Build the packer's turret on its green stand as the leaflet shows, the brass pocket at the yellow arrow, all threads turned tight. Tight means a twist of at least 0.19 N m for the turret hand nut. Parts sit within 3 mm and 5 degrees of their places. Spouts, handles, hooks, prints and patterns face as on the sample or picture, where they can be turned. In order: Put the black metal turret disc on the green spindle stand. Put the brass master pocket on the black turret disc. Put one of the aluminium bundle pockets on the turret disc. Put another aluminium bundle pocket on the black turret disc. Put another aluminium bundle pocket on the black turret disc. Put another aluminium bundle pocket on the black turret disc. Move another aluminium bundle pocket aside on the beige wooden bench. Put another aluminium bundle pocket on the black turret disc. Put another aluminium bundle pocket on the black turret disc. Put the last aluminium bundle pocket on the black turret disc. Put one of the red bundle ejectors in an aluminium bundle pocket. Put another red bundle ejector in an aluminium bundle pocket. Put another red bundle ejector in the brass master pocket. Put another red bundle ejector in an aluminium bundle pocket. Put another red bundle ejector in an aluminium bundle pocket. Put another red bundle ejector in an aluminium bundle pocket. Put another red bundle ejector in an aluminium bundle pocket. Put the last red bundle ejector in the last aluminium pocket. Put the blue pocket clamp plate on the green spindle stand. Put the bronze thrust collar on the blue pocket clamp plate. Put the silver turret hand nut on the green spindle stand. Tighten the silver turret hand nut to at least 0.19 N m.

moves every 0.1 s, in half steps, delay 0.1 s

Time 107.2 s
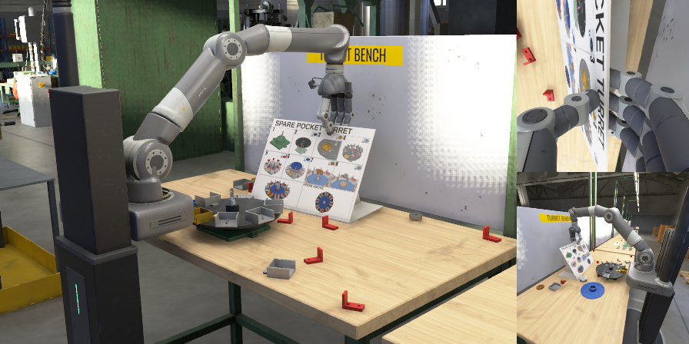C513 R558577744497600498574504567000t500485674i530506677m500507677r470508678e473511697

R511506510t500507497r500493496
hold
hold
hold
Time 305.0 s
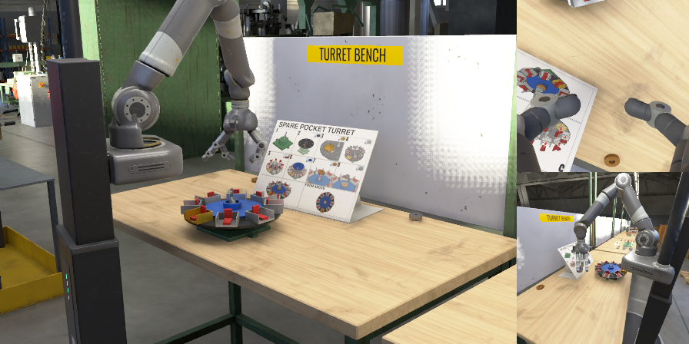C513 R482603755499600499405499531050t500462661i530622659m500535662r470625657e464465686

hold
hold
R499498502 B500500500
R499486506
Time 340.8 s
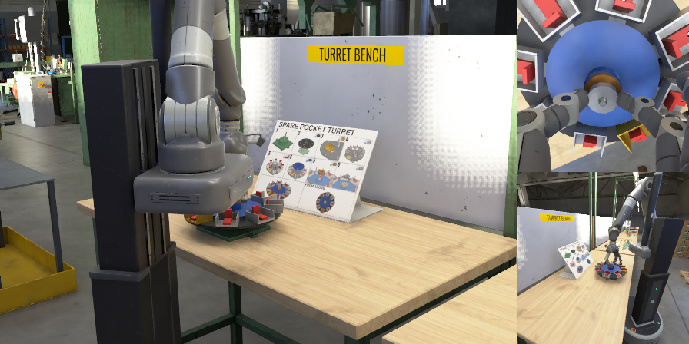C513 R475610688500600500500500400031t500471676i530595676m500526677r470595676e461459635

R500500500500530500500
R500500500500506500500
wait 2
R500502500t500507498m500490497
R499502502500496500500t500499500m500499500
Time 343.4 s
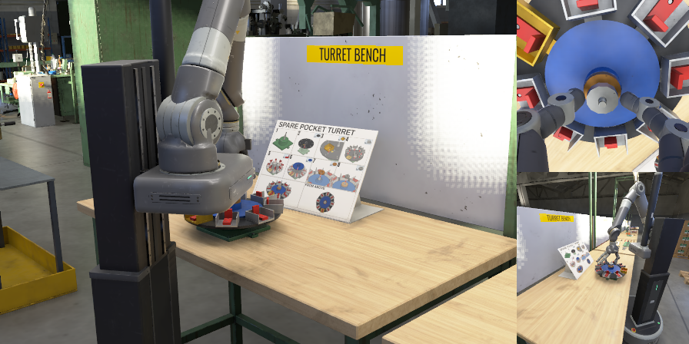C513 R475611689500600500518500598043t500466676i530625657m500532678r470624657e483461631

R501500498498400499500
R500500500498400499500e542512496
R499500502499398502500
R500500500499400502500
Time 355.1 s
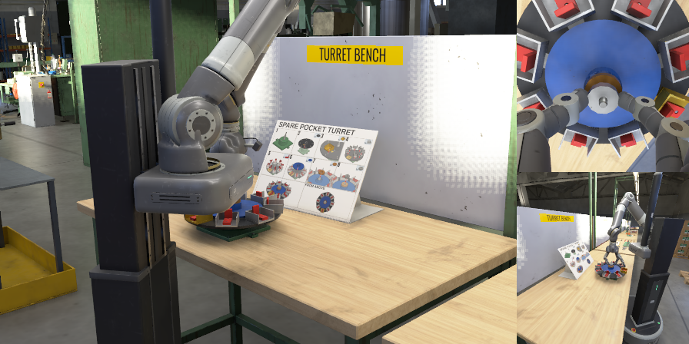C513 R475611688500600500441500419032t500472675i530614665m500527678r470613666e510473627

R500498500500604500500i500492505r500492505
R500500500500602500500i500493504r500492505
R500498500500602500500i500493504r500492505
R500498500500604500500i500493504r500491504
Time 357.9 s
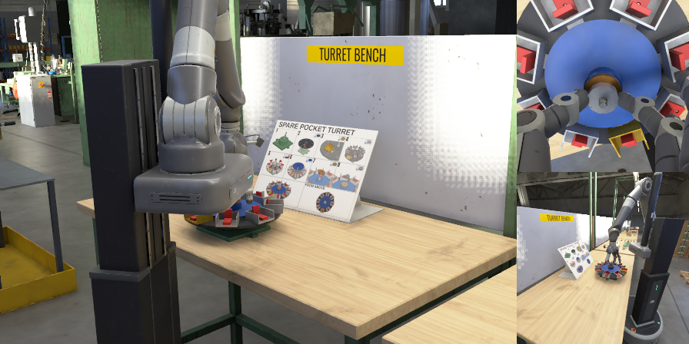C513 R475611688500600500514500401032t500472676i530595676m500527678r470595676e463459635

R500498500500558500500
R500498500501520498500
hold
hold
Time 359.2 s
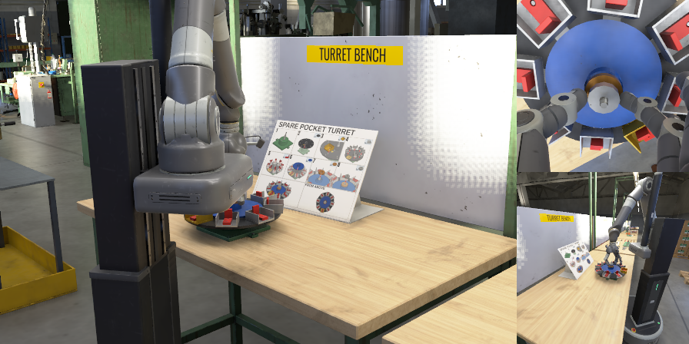C513 R475611689500600500507500400039t500468676i530595676m500531678r470595676e461459636

R499500497500394500500
R498500499500394500500i500510495r500510495
R500500500498394499500i500517491r500517491
R500500500498392499500i500517490r500522486
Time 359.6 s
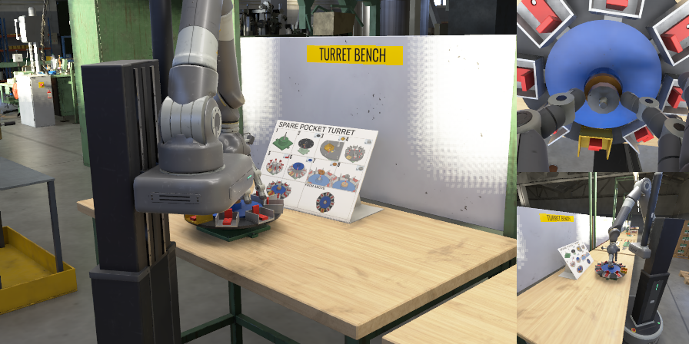C513 R475611688500600500577500437043t500466676i530600674m500532678r470600674e467459635

R500500500499394502500i500516489
R501498498499394502500t500499500i500513490r500512490
R501498498500394500500i500510492r500508494
R500500500500394500500i500506495
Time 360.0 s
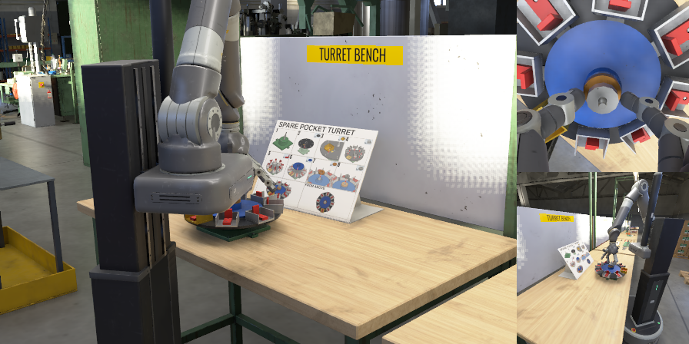C513 R475611688500600500599500514043t500466676i530620661m500532678r470620660e474460634

R500500500500394500500r500503498
R500500500500394500500i500502498e541508493
R499500497499394502500
R501500498499394502500
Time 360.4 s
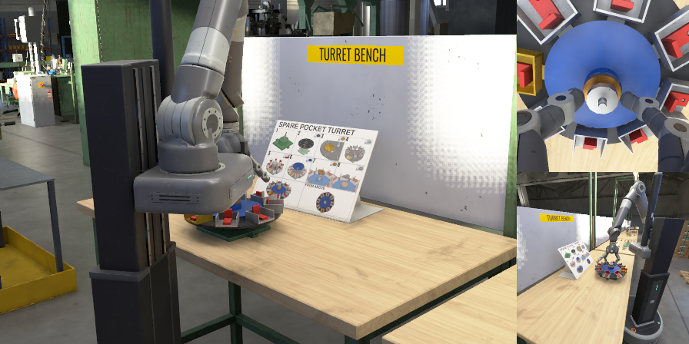C513 R474611688500600500558500582043t500465676i530624657m500532678r470624657e481461632

R500500500500392500500
R500500500500392500500
R500500500500394500500
R500500500500394500500
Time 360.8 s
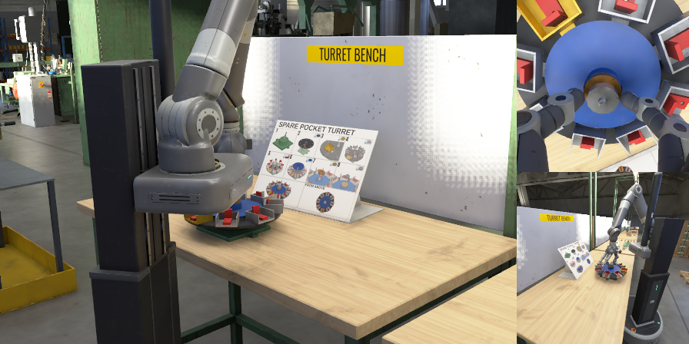C513 R475611688500600500479500598043t500465676i530625657m500532678r470624658e489463631

R500500500498402499500
R500500500500440500500
R500500500500480500500
hold
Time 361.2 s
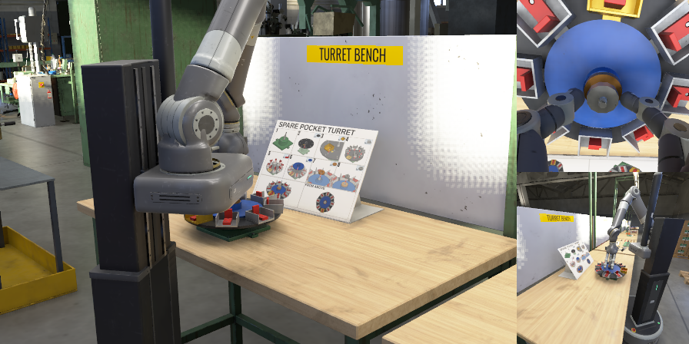C513 R475611688500600500429500571043t500465676i530625657m500532678r470624658e495465630

hold
Rt500504500m500495500
Rt500505500
Rt500505500m500494500
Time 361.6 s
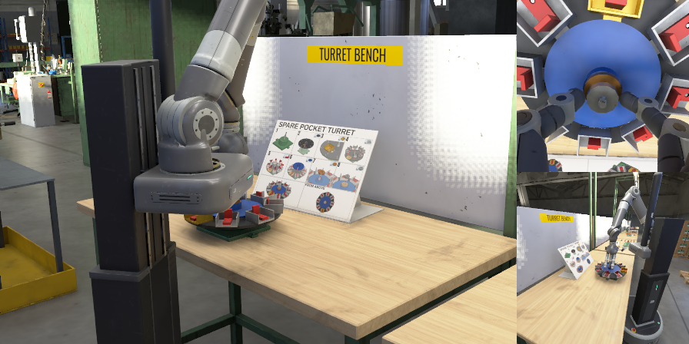C513 R475611689500600500429500571040t500467676i530625657m500530678r470624658e495465630

Rt500505500m500494500
Rt500501500m500498499
Rt500505498i500497503m500491497r500499501
Rt500510497i500493506m500483494r500495504
Rt500513496i500493506m500479493r500491507
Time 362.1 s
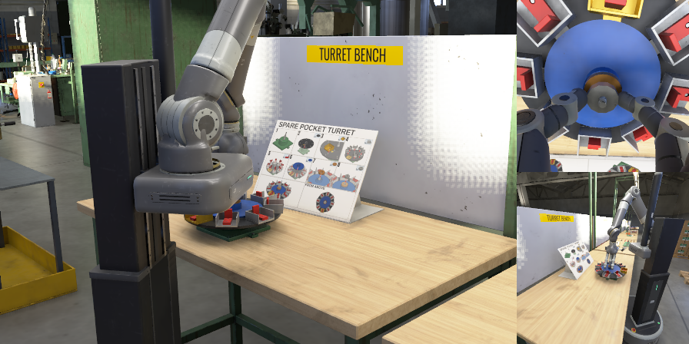C513 R475611689500600500429500571034t500470676i530624657m500527678r470624658e495465630

R500500500500506500500i500492506m500480493r500492506
R501500498500542500500t500514496i500492506m500479493r500492506
R501498498500580500500i500492506r500492505
R498500499500596500500i500492505r500492505
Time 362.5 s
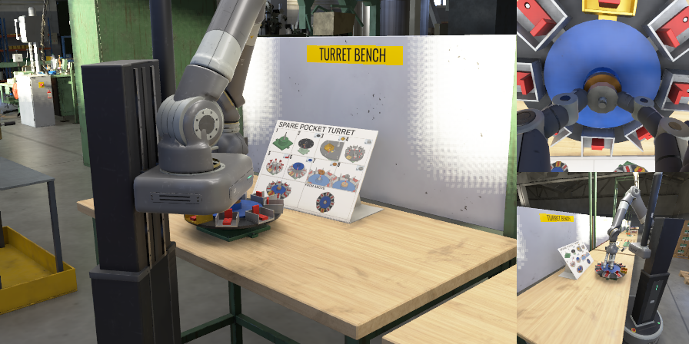C513 R475611689500600500439500580031t500471676i530615665m500526678r470614666e494465630

R500500500500598500500i500492505r500492505
R500498500500598500500i500492505r500492505
R498498499500598500500i500492505r500492505
R498498499500598500500i500493504r500494503
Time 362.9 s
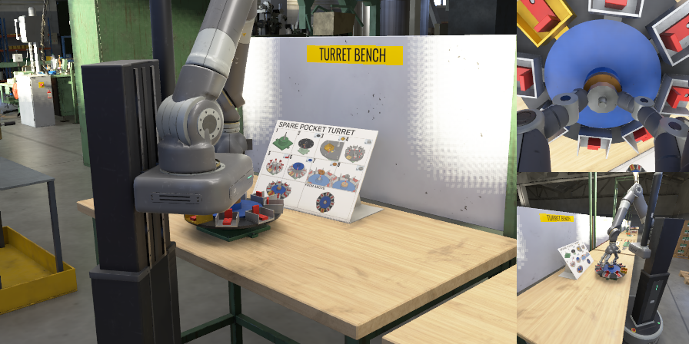C513 R475611688500600500509500600031t500471676i530605671m500526678r470604672e487463631

R498500499500598500500
R498500499500598500500
R498498499500598500500i500498500r500497501
R500498500500600500500
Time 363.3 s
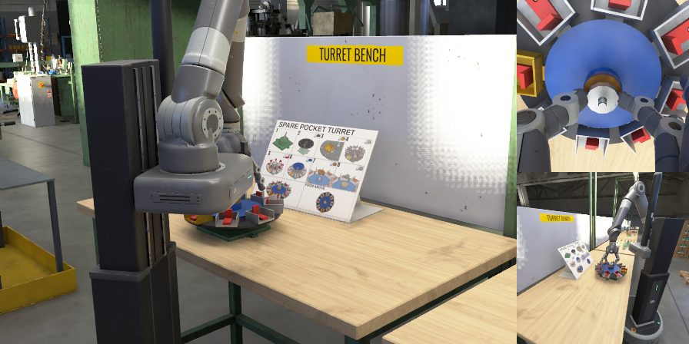C513 R475611688500600500575500566031t500471676i530598675m500526678r470598675e480461633

R499498502501600498500i500498501r500497501
R499498502501598498500
R499498502500598500500
R499498502500598500500
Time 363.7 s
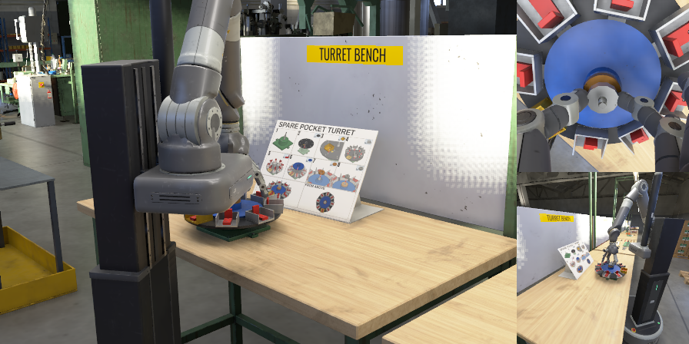C513 R475611688500600500600500497031t500471676i530596676m500526678r470594676e474460634

R499498502500598500500
R499498502500598500500
R500498500501598498500
R500498500501598498500
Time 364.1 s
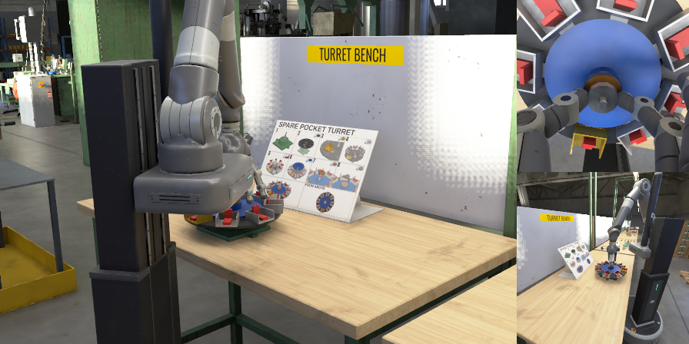C513 R475611688500600499570500429031t500471676i530596676m500526678r470594676e468460635

R500498500500598500500
R502498501500598500500
R502498501500592500500
R500498500501556498500
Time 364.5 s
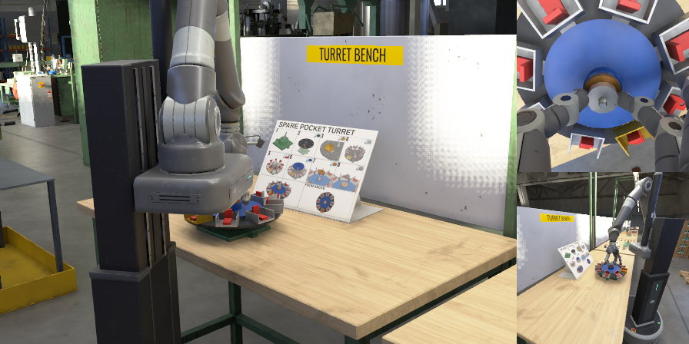C513 R475611688500600499503499400031t500471676i530596676m500526678r470594676e462460636

R500498500501518498500
hold
hold
Rt500506498m500489497
R502500501502496501500t500501500m500499500
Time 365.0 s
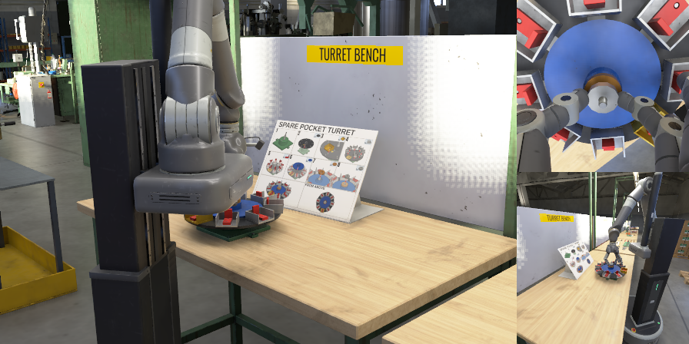C513 R474612688500600500478500402031t500471676i530596676m500526678r470594676e460460636

R502500501502494501500t500498500m500501500
R500500500500486500500t500497500m500502500
R500500500500450500500t500496500m500503500
R500500500500412500500t500495500i500508496m500504499r500509496
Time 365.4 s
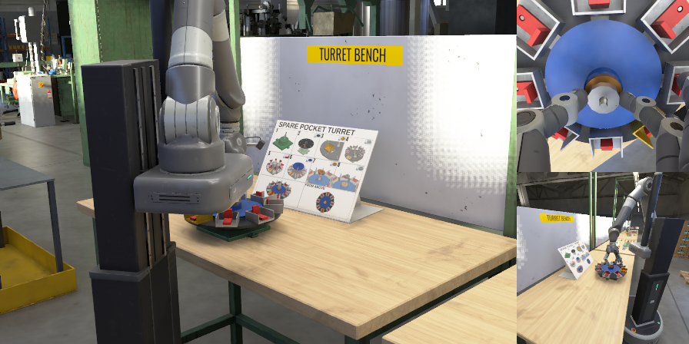C513 R475611689500600500484500401036t500469676i530596676m500529679r470594676e461460636

R501500498500396500500t500497500i500517490m500504499r500517491
R501500498500394500500i500517490m500502499r500517490
R498500499500394500500i500516489r500516489
R498500499500394500500i500513490m500499500r500514490
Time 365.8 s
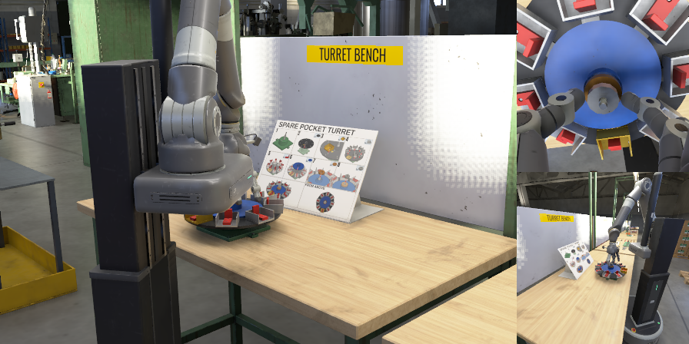C513 R475612688500600500554500416044t500466676i530610668m500533678r470608669e466459635

R500500500500394500500i500510492r500510492
R500500500500394500500r500506495
R500500500500394500500i500503497r500503497
R501500498498394499500
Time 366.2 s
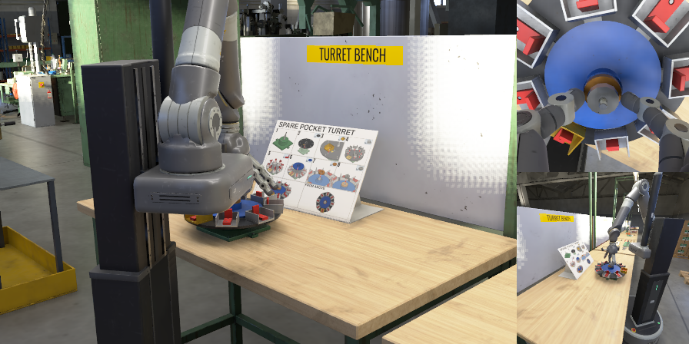C513 R475612689500600500598500482044t500466676i530623658m500533678r470622659e472460634

R501500498498394499500
R500500500499394502500r500501499
R500500500499394502500
R500500500500396500500
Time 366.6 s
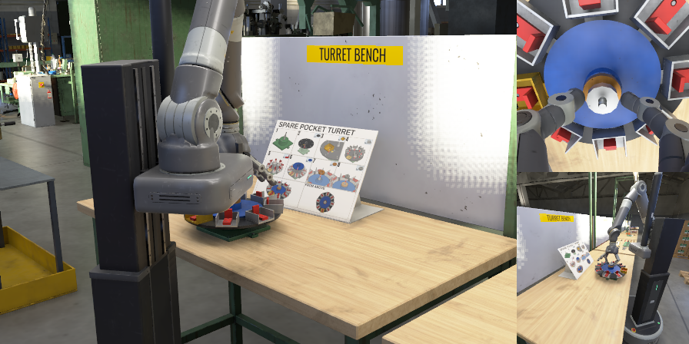C513 R475612689500600500581500559044t500466676i530624657m500532678r470624657e479461633

R498498499500396500500
R499498497500394500500
R501500498500394500500
R500502500500402500500
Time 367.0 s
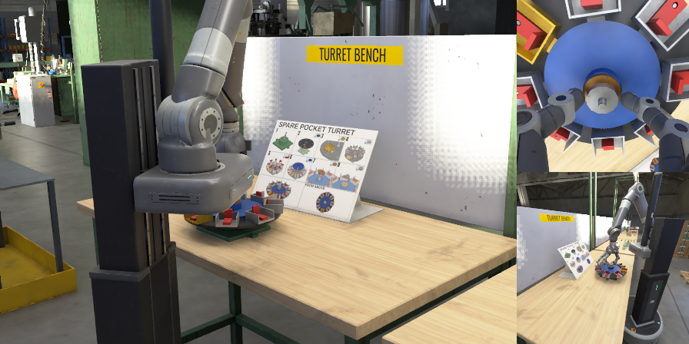C513 R474611688500600500513500599044t500466676i530624657m500532678r470625657e485462631

R500500500500440500500
R500500500500480500500
hold
hold
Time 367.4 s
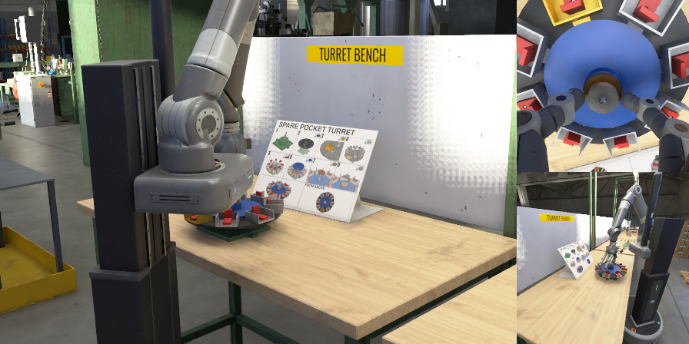C513 R475612688500600500466500594044t500466676i530624657m500532678r470625657e490463631

Rt500505500m500496500
hold
Rt500505500m500496500
Rt500505500m500496500
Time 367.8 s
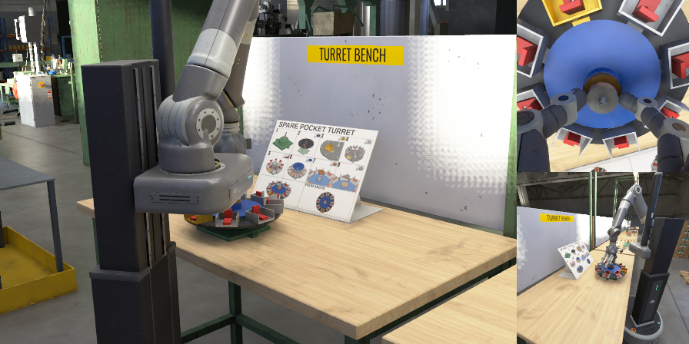C513 R475612688500600500466500594037t500469676i530624657m500529678r470625657e490463631

Rt500499500m500496500
Rt500501500m500499500
Rt500511497i500497503m500486496r500497503
Rt500521493i500494505m500472489r500495505
Rt500527489i500493506m500463483r500493506
Ri500492506r500492506
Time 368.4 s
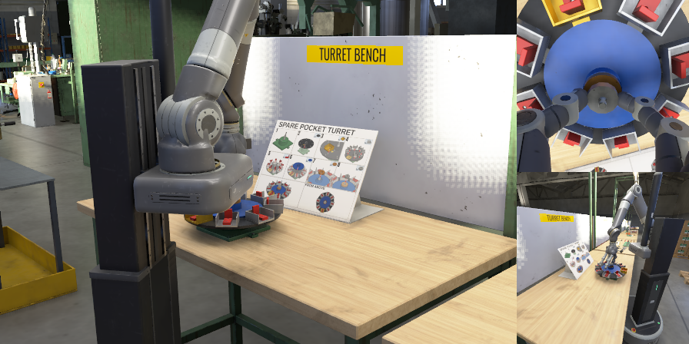C513 R475612688500600500466500594032t500471676i530622659m500526678r470623659e490463631

R500498500500520500500t500526490i500492506m500463483r500492506
R500498500500558500500i500492506r500492506
R500498500500586500500i500492505r500492505
R500498500500594500500i500492505r500492505
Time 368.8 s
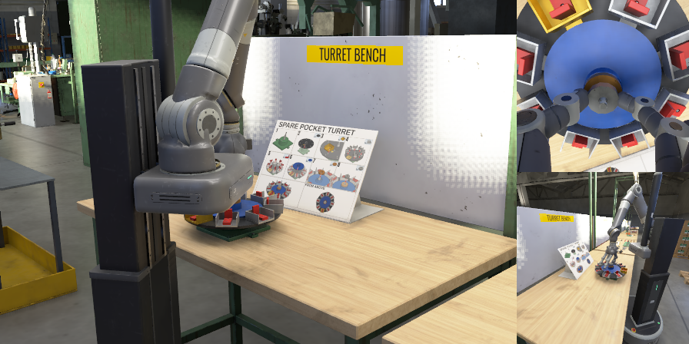C513 R475612688500600500486500599030t500472675i530612667m500526677r470613666e488463631

R499498502500594500500i500492505r500492505
R499498502500594500500i500492505r500492505
R500498500500592500500i500492504r500492504
R500498500500592500500
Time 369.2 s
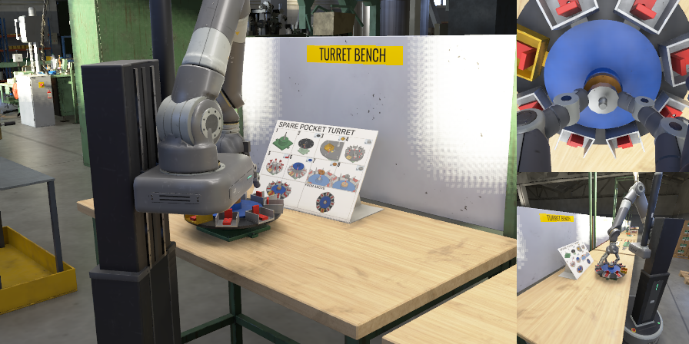C513 R475612688500600500555500584030t500472675i530603673m500526677r470603673e482461633

R500498500500592500500i500496502r500496502
R500498500500592500500i500497501r500497501
R500498500500594500500
R500498500500594500500
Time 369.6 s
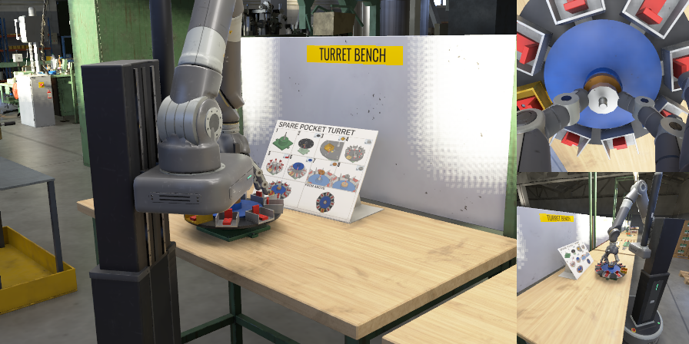C513 R475612688500600500596500529030t500472675i530596676m500526677r470596676e476460634

R500498500502592501500
R500498500502592501500
R500498500500588500500e484498501
R500498500500578500500
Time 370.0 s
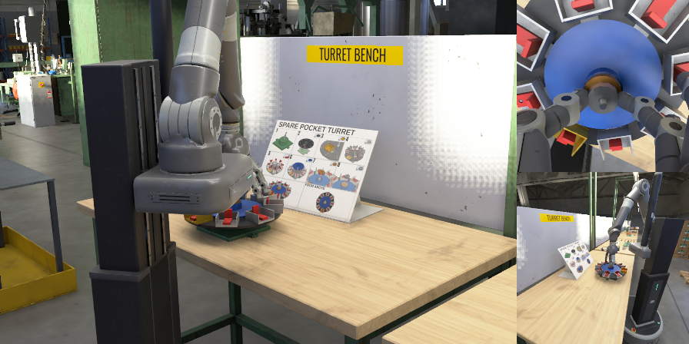C513 R475612688500600500591500459030t500472675i530595676m500526677r470595676e470460635

R500498500500568500500
R500496500500558500500
R500496500500550500500
R500498500500544500500
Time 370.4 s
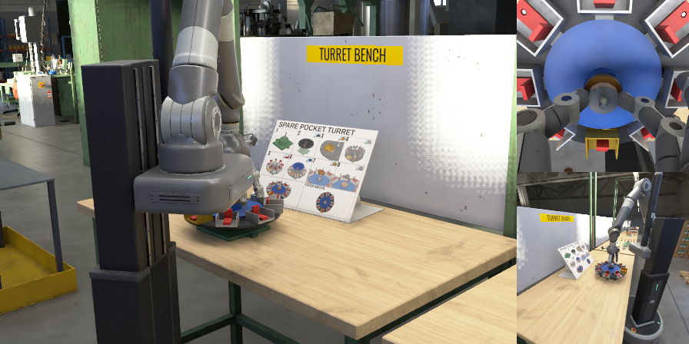C513 R475612688500600500557500418030t500472675i530595676m500526677r470595676e467460635

R500498500500540500500
R500496500502536501500
R500496500502532501500
R500498500500532500500
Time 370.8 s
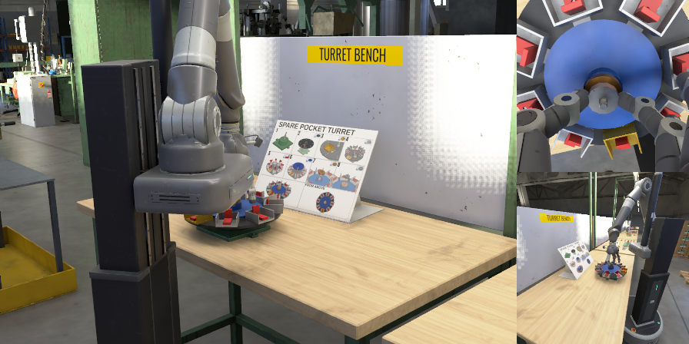C513 R475612689500600500531500405031t500472675i530595676m500527678r470595676e465460636

R500498500500526500500
R498498499500514500500
hold
hold
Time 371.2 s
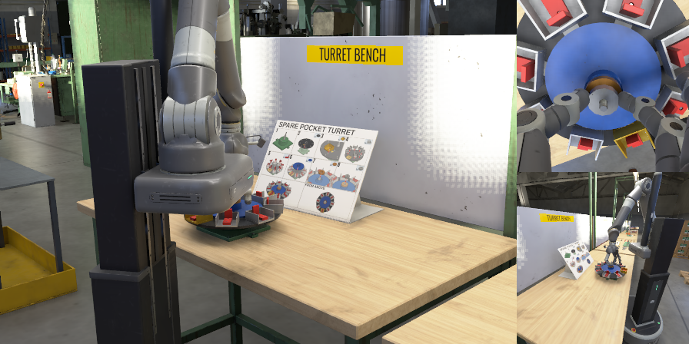C513 R475612689500600500515500401032t500472676i530595676m500527678r470595676e464460636

Rt500519493m500469488
R495496497t500507498m500489497
Rt500499500m500501500
R495494497t500498500m500502500
